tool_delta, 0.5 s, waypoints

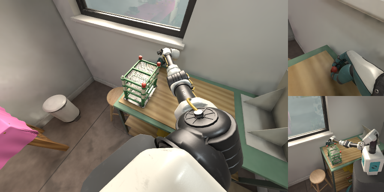R 153 568 752, -30 95 -1, -2 0 100, 17, tips 15 29 124, 24 62 126, 6 60 126, -10 40 66, -21 39 59. Base. Head -40 52. Camera 598, 3 81 58, 100 -4 0

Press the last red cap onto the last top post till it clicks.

R499500500501499500483t504534486i497483493m500484492r500500497l501500498 B500500500 E503500
